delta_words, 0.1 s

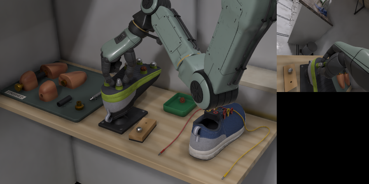R -89 666 1283, -4 99 15, -97 0 -26, 13, tips 19 33 149, 21 79 150, 8 52 89, -13 48 80. Camera 1647, -2 49 87, 100 4 0

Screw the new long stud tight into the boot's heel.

R down 4 tipaway 0t500500500i499500500m500500500r500500500
